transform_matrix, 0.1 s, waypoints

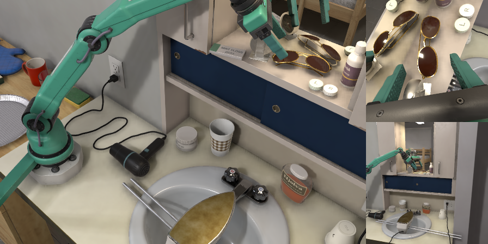R 613 189 494, 62 19 -76, 26 -97 -3, 73. Camera 712 -663 1022, -27 67 -69, 93 37 0
matrix: 0.741 0.259 0.620 0.613 0.178 -0.965 0.191 0.189 0.648 -0.032 -0.761 0.494; gripper: 0.073

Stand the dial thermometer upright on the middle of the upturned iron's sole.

matrix: 0.719 0.387 0.578 0.590 0.335 -0.921 0.201 0.204 0.610 0.049 -0.791 0.481
